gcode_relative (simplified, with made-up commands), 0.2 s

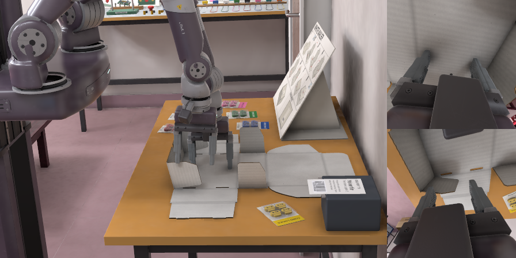R 389 -123 84, -7 0 -100, 100 0 -7, 70. L 417 7 15, 0 0 -100, -100 0 0, 85. Base. Camera 550 -1542 652, -11 94 -33, 99 9 -5

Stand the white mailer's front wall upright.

T1 G91 G1 X3.6 Y-0.9 Z-0.1 A0.2 B-2.9 C0.5 S70.2
T2 G91 G1 X0.0 Y0.6 Z0.8 A0.1 B0.1 C0.1 S54.7
